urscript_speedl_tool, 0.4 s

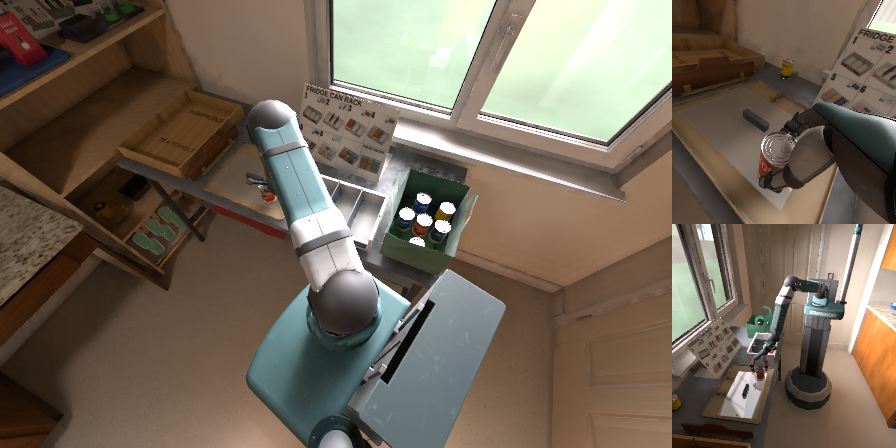R -273 858 703, -47 88 7, 15 0 99, 65, tips 15 6 125, 21 86 126, 4 87 126. Base. Head -52 58. Camera 1742, 0 85 53, 100 0 0

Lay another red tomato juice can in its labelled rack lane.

speedl(in_tool([-0.002, -0.005, 0.006, -0.10, -0.33, -0.61]), a=5)
rq_move(53)
set_thumb([0.002, -0.016, 0.000])
set_index([0.000, 0.017, 0.000])
set_middle([0.000, 0.016, 0.000])
set_base([0.000, 0.000, 0.000])
set_head([0.00, 0.00])
